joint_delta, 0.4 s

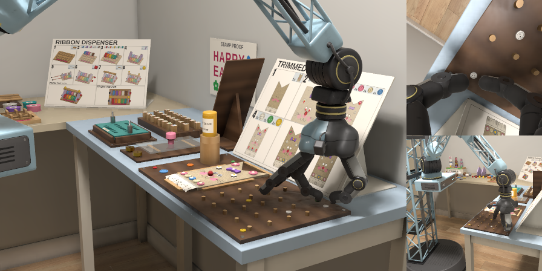R joints 48 49 21 92 -24 43 -127, 669 -402 17, 1 0 -100, -36 93 0, 13, tips 0 -20 158, 30 125 157, 0 16 160, -30 123 159. Torso joints 476. Base. Camera -202 -1001 426, 64 72 -26, 75 -66 0

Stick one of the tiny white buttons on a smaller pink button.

R497503497501498494504499t500500499i500500500m500500501r500503497 B500500500
